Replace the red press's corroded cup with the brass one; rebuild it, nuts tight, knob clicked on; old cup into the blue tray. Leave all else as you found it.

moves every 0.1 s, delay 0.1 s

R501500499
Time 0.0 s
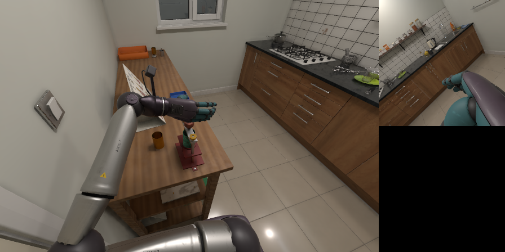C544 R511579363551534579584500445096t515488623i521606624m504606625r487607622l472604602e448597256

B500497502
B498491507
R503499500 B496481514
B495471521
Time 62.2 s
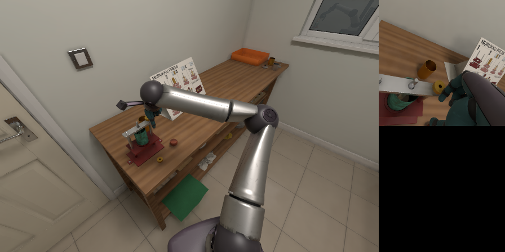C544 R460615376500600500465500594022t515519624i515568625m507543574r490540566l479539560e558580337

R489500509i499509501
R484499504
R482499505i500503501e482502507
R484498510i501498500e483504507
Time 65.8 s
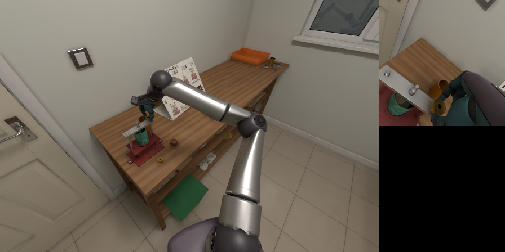C544 R454614382500600500423500564013t515527624i515566626m507545562r490542556l478541551e557593343

R501490499
R500487499
R500486498
R500489498t500514496
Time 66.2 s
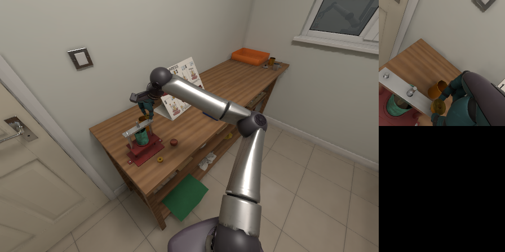C544 R453610382500600500423500564013t515527624i515566626m507545562r490543556l478541551e556591343

R501493499
hold
hold
hold
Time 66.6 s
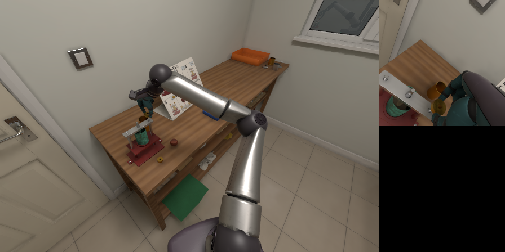C544 R454609382500600500423500564013t514527624i515566626m507545562r490543556l478541551e556590342

R506496500503503501500e507501498
R513494501507506503500e517500494
R523498503510510506500e531502489
R531505504513513507500e541504484
R536513506513514508500e546509482
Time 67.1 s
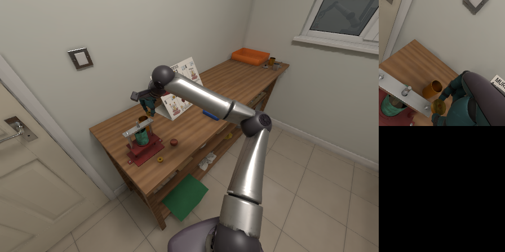C544 R459608384495599510430489571013t514527624i515566626m507545562r490543556l478541551e564590339

R537518506513515509500e545511480
R538523507511516509500e543514480
R539527507509518509500e538516481
R540532508505519508500
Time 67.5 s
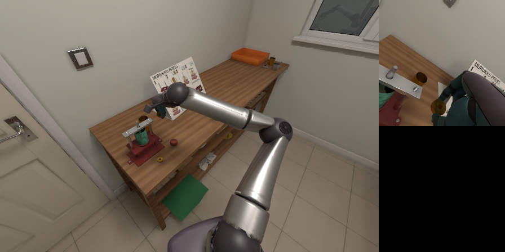C544 R472616387488596526447472580013t514527624i515566626m507545562r490543556l478541551e579594332

R541536509501520507500
R539541509499521507500e523520488
R537543508497521506500e518521491
R532544507494520504500e511519496
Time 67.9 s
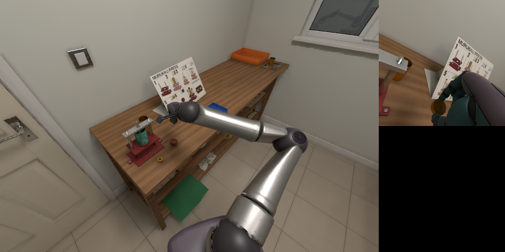C544 R484627390487595529467468589013t514527624i515566626m507545562r490543556l478541551e588601328

R528542507491519501500e503513501
R521540507488518499500t502513497i503484495
R517539506486517497500
R512538505485516495500
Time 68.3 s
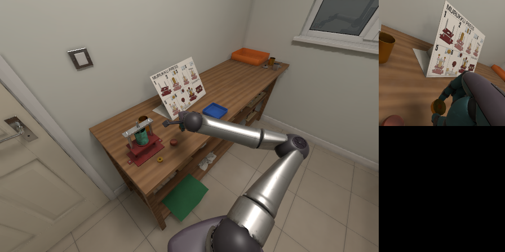C544 R493642392490597521489478597013t515527624i515565626m507545562r490543556l478541551e588605329

R509536504485515494500e480503517
R504533502487512495500
R502530501490509496500
R501524500494505497500
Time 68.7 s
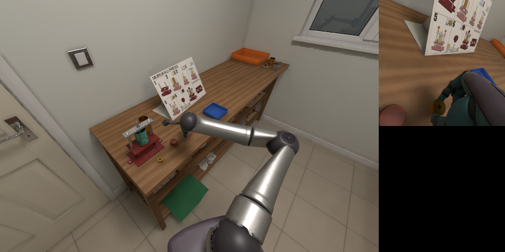C544 R496655393498600505504495600014t515526624i516565625m507545562r490543556l478541551e582606334

R500518499
R500510499
R500504499
hold
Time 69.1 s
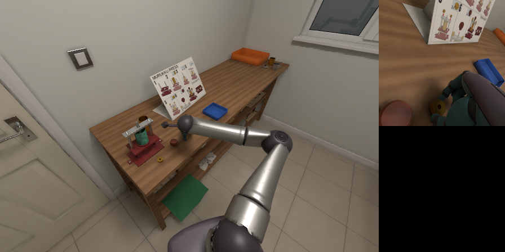C544 R496661393500600501507499600014t515526624i516565625m507545562r490543556l478541551e581607335

R500500499
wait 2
Rt501507498i501493498
Rt500499500i500499500
Rt500498500i500502500
Rt500496500i500504500
Rt500493500i500508500m500499503r500499502l500499502
Rt500495500i500508500m500499506r500497503l500499504
